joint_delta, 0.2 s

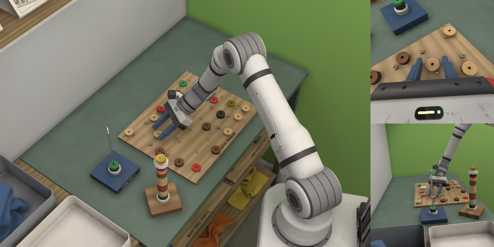R joints 51 58 95 73 53 33, 552 -339 837, 63 44 -64, 57 -82 1, 42. Torso joints 546. Base. Camera 242 740 2175, 13 -64 -76, -98 -20 0

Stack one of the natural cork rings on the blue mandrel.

R500509497504498494500
